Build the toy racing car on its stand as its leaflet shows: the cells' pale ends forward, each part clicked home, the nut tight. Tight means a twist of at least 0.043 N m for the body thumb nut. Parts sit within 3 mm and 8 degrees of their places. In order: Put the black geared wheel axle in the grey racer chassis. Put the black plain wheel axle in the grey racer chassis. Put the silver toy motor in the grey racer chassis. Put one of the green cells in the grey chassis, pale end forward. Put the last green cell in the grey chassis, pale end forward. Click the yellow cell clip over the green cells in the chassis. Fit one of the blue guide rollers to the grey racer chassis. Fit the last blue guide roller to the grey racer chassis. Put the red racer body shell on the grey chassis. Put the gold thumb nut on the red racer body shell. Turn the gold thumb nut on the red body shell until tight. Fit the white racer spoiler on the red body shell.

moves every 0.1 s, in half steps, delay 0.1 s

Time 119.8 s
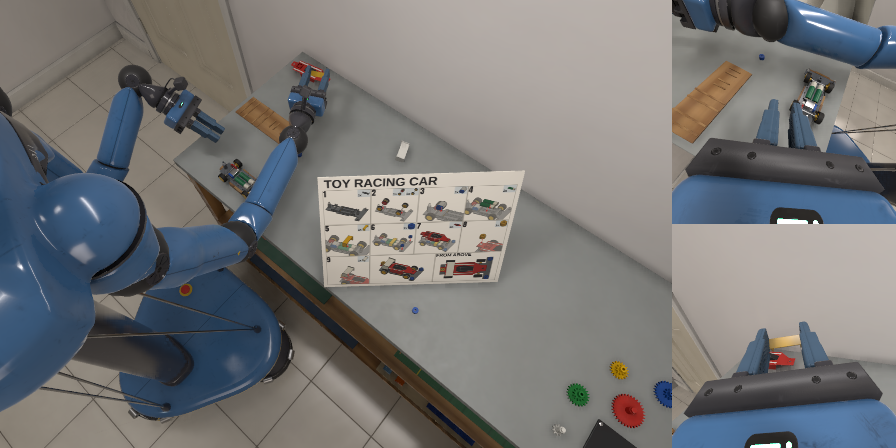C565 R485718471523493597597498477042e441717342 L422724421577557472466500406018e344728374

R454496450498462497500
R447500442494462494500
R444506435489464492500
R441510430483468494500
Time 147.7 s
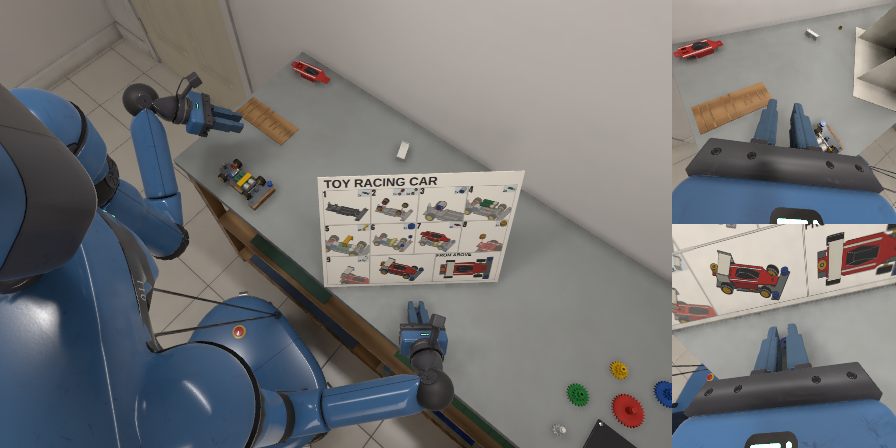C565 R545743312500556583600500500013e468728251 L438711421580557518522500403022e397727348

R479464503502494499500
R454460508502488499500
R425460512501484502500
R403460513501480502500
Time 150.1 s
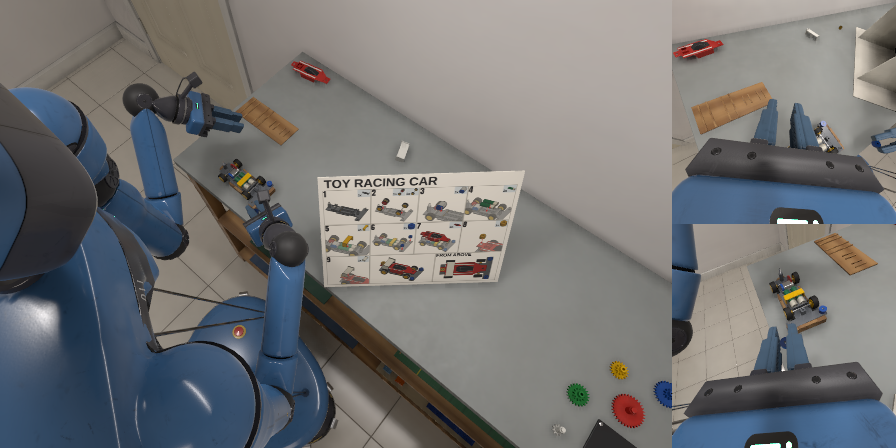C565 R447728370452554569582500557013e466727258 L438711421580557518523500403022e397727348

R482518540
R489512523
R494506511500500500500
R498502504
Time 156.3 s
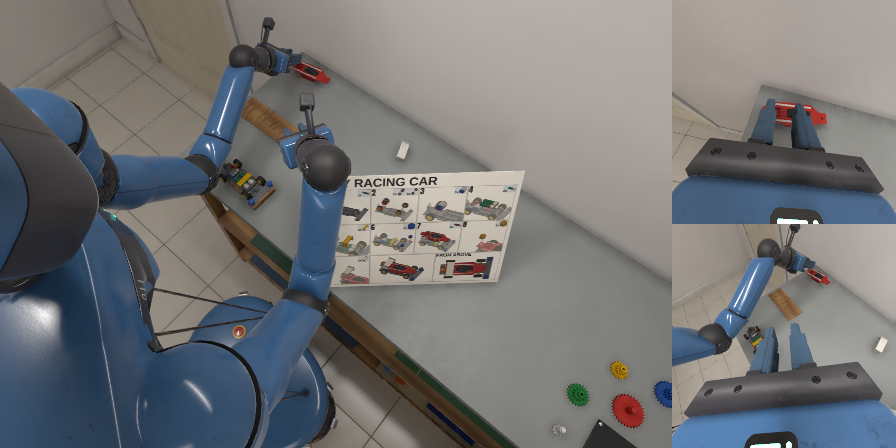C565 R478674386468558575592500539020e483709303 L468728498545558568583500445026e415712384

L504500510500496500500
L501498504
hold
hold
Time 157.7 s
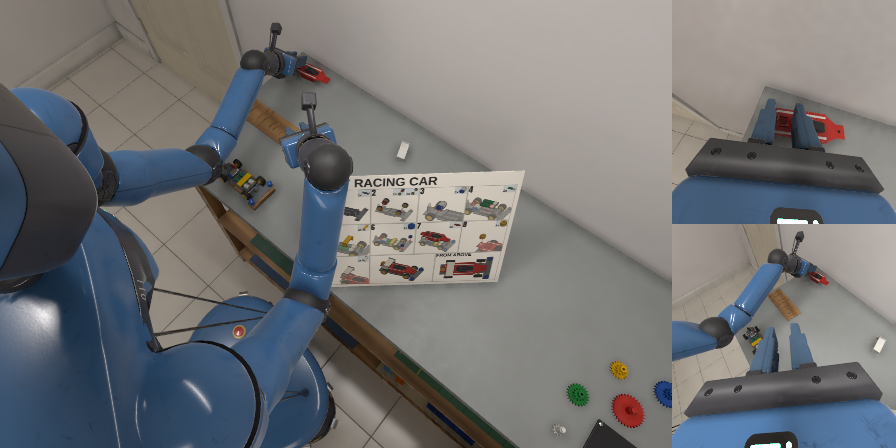C565 R478673386468558575592500539020e484709303 L470738504542557570585500448026e418709388

L500510500
L500506500
L500502500
hold
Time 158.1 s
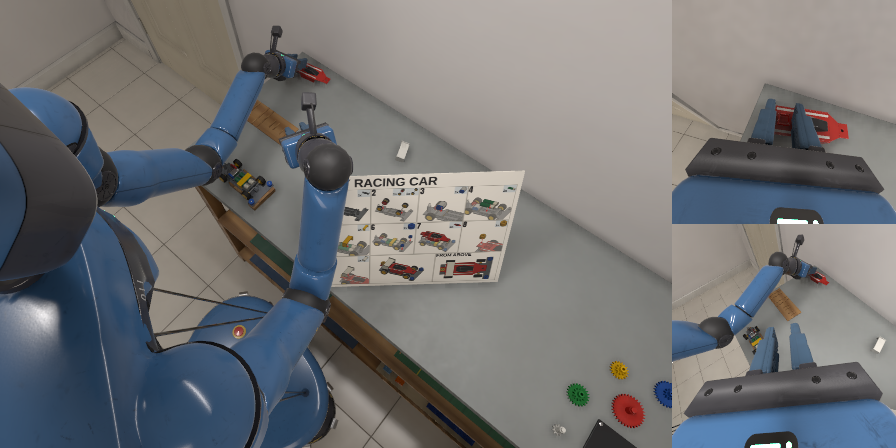C565 R478673386468558575592500539020e484709303 L470740504542557570585500448026e418709388

hold
L499500498500500500475
hold
hold
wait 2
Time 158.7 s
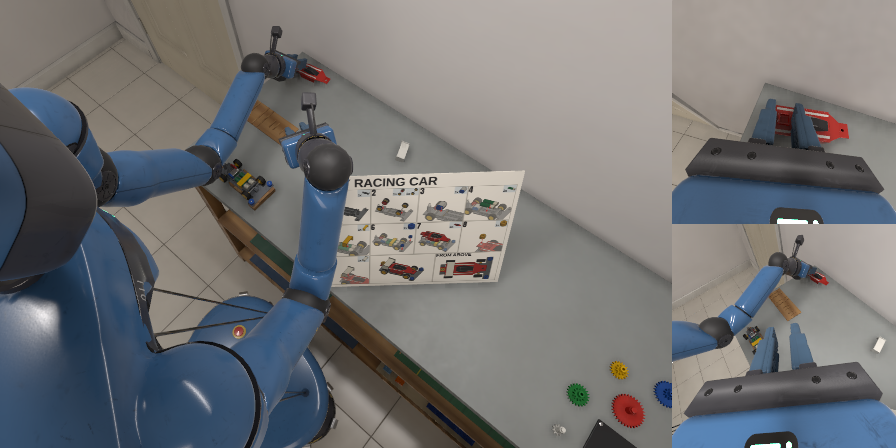C565 R478673386468558575592500539020e484709303 L470740504542557570585500448018e418709388

L500498500
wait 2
L500488500
L500474497
L501464483502502496500
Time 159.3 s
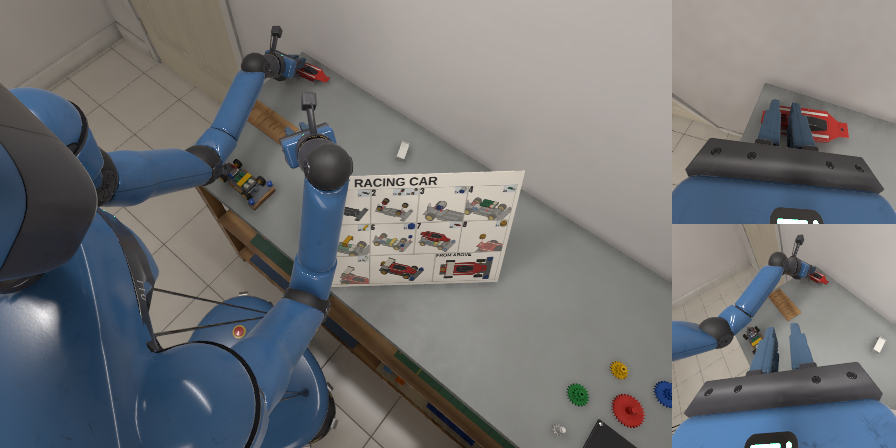C565 R478673386468558575592500539020e484709303 L470739504542557570585500448016e418709388

L503460460503506495500
L504460435503510495500
L506462415505514493500
L508470403506514495500
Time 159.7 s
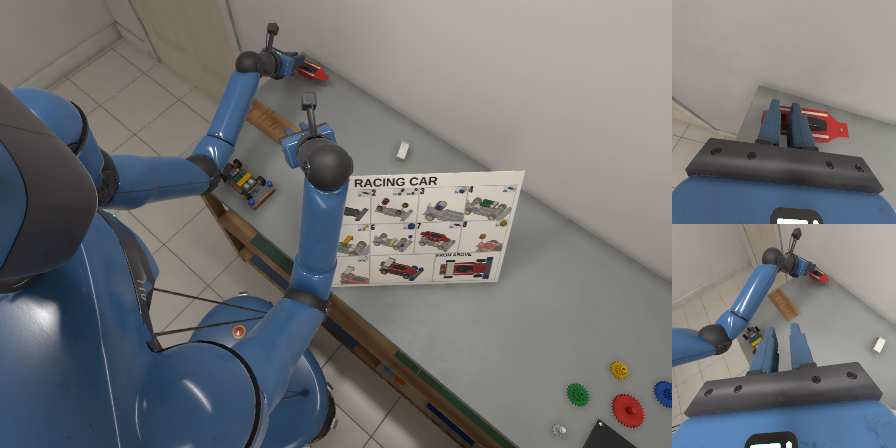C565 R478673386468558575592500539020e484709303 L470731496547555569583499445016e415713382

L510478399506514498500
L513488399504516499500
L514496397502516499500
L516498396502516499500
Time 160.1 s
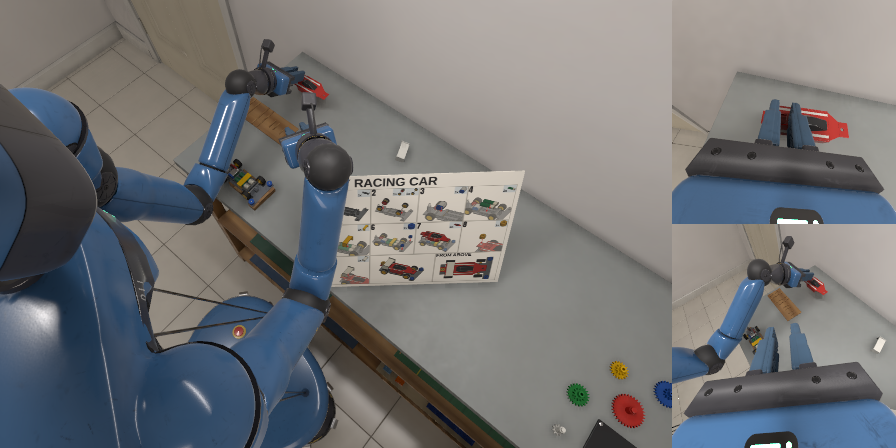C565 R478673386468558575592500539020e484709303 L472725475555551566577499436016e411722366

L516500396500518500500
L517506398497520500500
L518510396496522501500
L520522398495522504500
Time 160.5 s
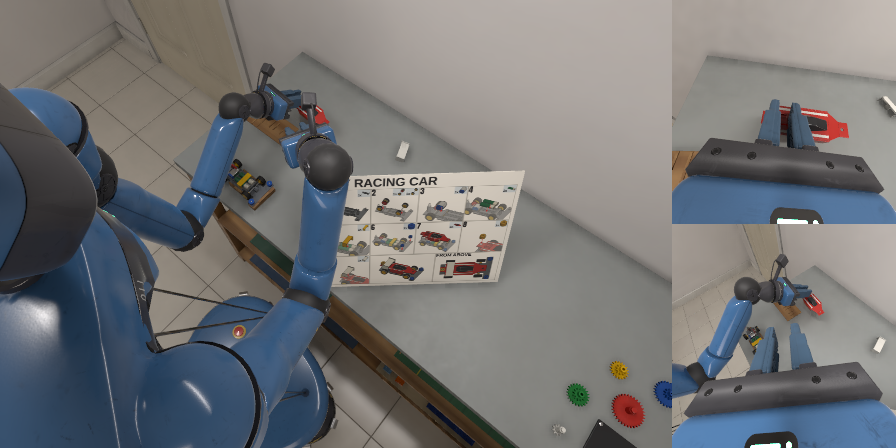C565 R478673386468558575592500539020e484709303 L475726452563551558568499427016e406726351

L522534404497524505500
L518538420498522507500
L514534440497518508500
L510526462497512505500
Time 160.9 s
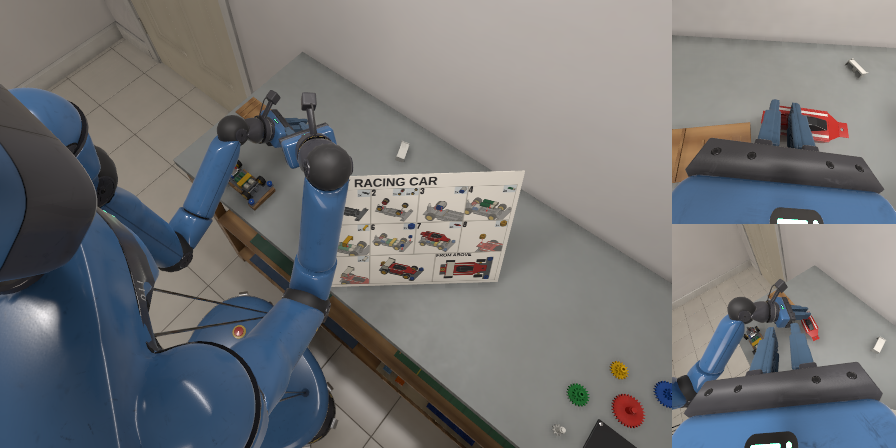C565 R478673386468558575592500539020e484709303 L478731434569554548557500418016e401728339

L506518476497508503500
L502516487498504501500
L502516496
L500514500
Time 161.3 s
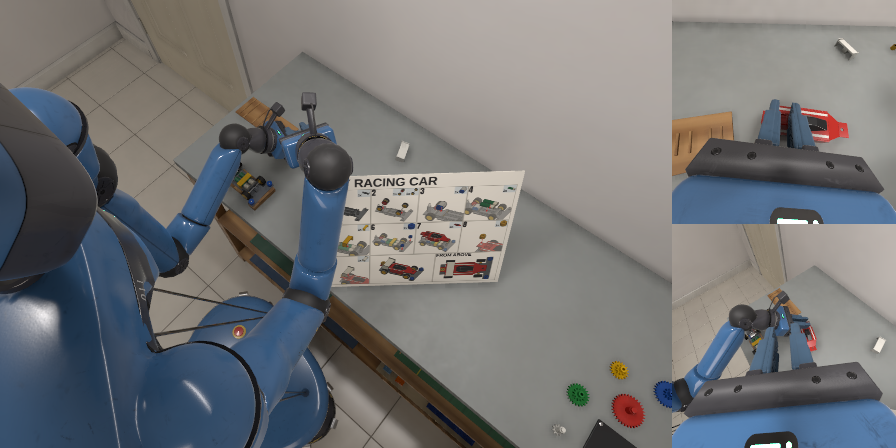C565 R478673386468558575592500539020e484709303 L480736426571557541550500413016e399728337

L500512500
L500510500
L500506500
hold
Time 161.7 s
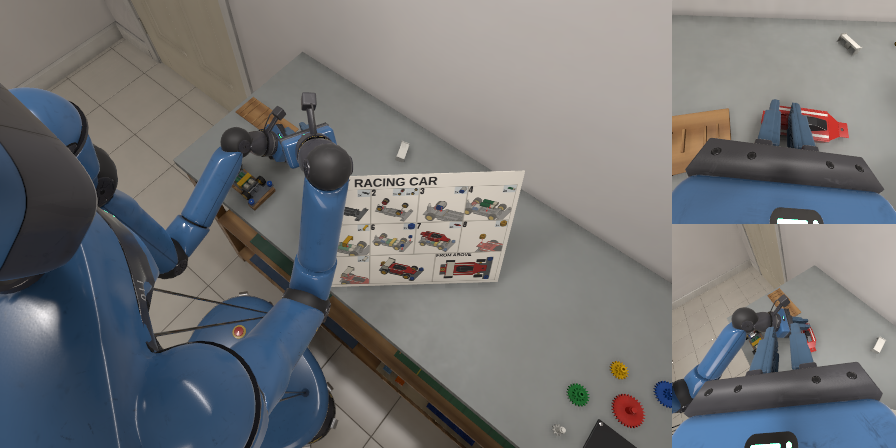C565 R478673386468558575592500539020e484709303 L480739426571557541550500413016e399728336

hold
L499500498500500500514
L499500498500500500507
hold
hold
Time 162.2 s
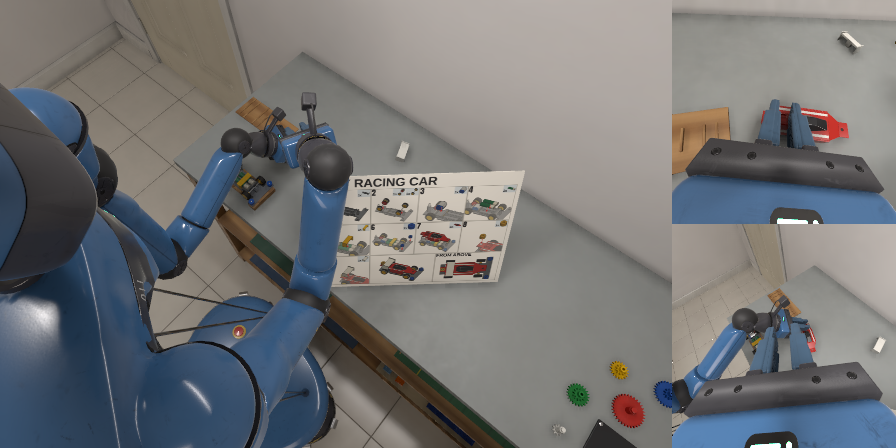C565 R478673386468558575592500539020e484709303 L480740426571557541550500413016e399728336

hold
hold
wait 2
L500474500
L502454499500502500500
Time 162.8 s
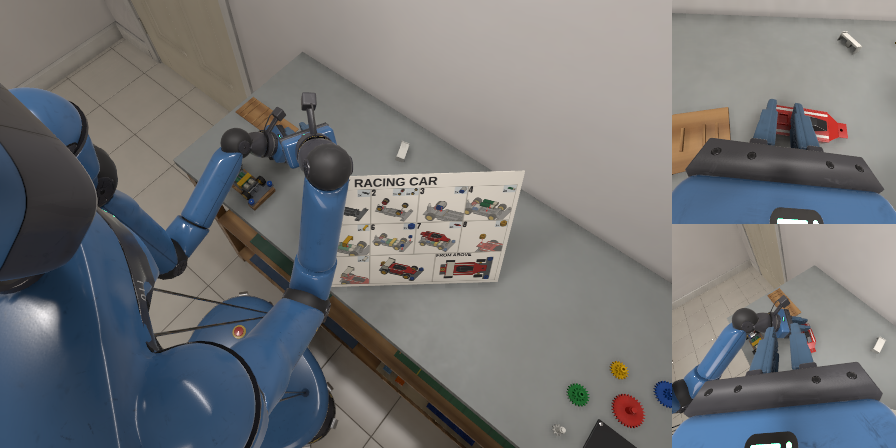C565 R478673386468558575592500539020e484709303 L480740426571557541550500413023e399728336

L505460490500508500500
L511474480500514500500
L521476463500522500500
L529474448500528500500
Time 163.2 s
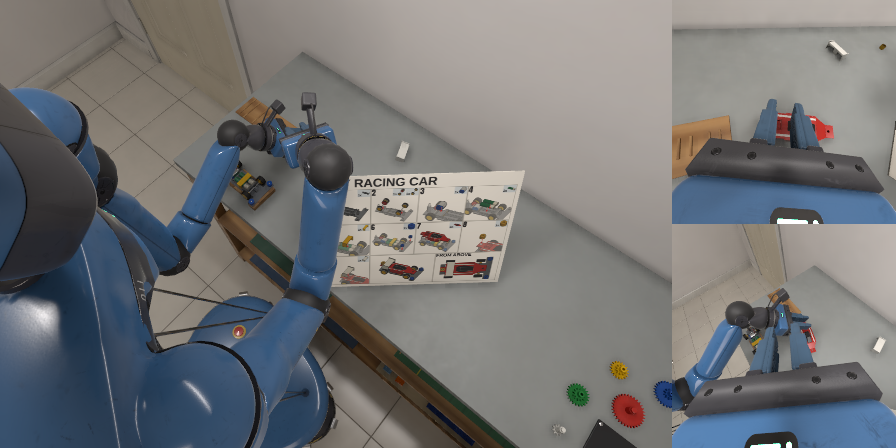C565 R478673386468558575592500539020e484709303 L481732424573557537545500411023e400728338

L531474441500528500500
L531474441500528500500
L528478449500524500500
L521482460499520498500
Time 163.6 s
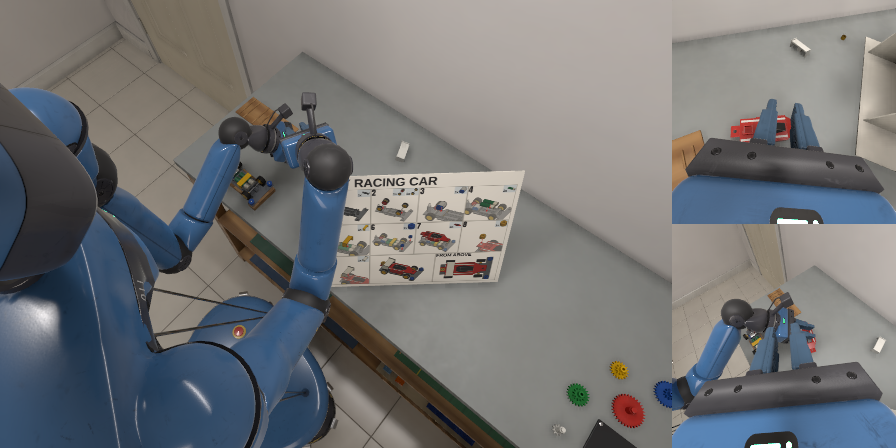C565 R478673386468558575592500539020e484709303 L488726411579558521526501403023e401727339

L513488473499514498500
L508492482500508500500
L505496490500504500500
hold
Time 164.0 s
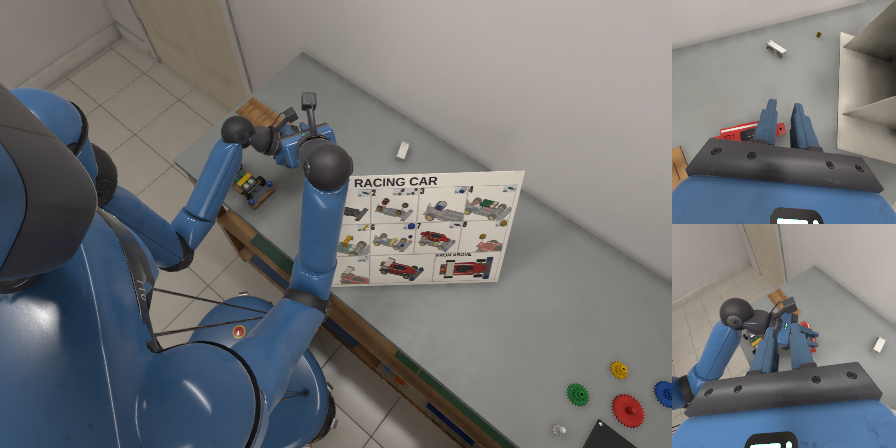C565 R478673386468558575592500539020e484709303 L491724405581557512515500401023e402727340

hold
hold
hold
B499502500
B498508500
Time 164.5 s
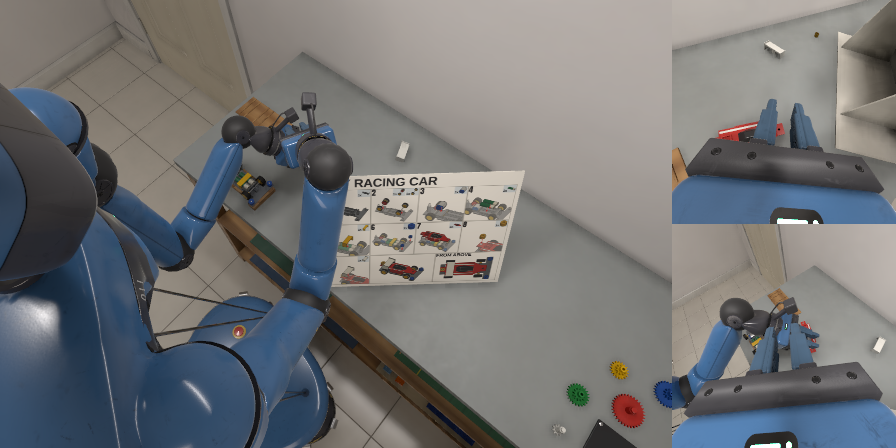C565 R478673386468558575592500539020e484709303 L491724405581557512514500401023e402727341

B496517500
R495500504500500500500 B494526500
B492533500
B490539499
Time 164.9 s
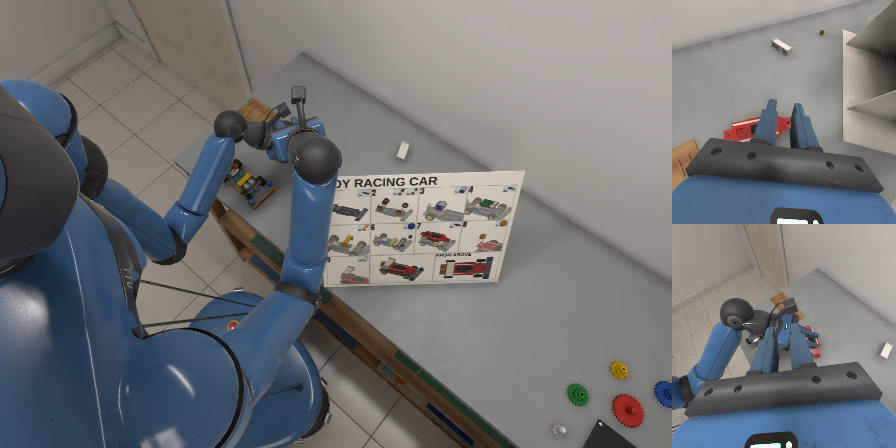C565 R472673391468557575592500539020e478709308 L485723410581558512514500401023e397727345

B489543499
B489546500
B488548500
B488549499
